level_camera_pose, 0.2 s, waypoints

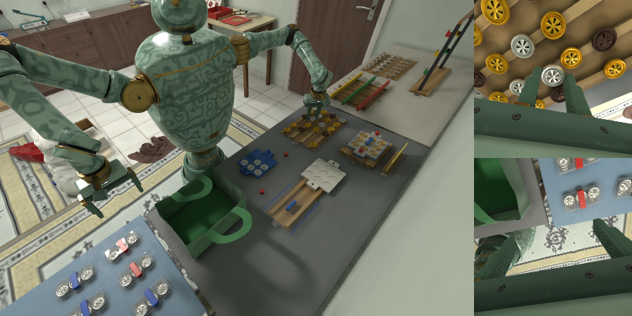R -367 525 343, 0 100 0, -73 0 -68, 110. L 349 695 923, 0 100 -1, -100 0 3, 33. Base. Camera 741, -4 73 68, 100 6 0
R408631336500600500427500432110 L587674481500600499400500503033 B500500500

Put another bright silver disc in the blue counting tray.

L577673472499600500400499509029
